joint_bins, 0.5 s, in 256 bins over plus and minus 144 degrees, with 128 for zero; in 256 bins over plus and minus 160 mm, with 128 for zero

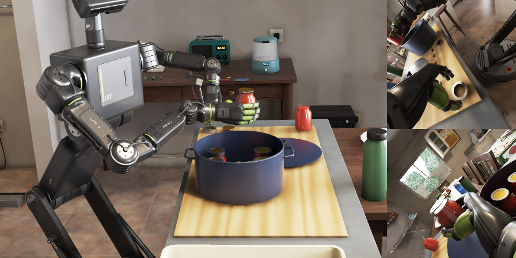R joints 47 -2 -72 94 -17 -43 146, 466 269 1027, 15 98 -9, 99 -15 0, 50, tips 15 11 124, 21 76 125, 3 76 125, -13 78 121, -28 80 109. L joints 104 134 -114 111 113 -77 -88, 143 483 863, 0 0 -100, -50 87 0, 66, tips 15 -6 125, 24 -87 126, 6 -87 125, -10 -40 66, -22 -39 59. Torso joints 410. Base. Camera 1488 -1437 1634, -56 76 -33, 81 58 -5

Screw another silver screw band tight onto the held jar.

128 128 128 128 128 128 128 94 128 128 128 128 128 128 128 128 128 128 128 128 128 128 128 129 127 123 127 126 132 126 176 128 128 128 128 128 128 128 128 128 128 128 128 128 128 128 128 128 128 128
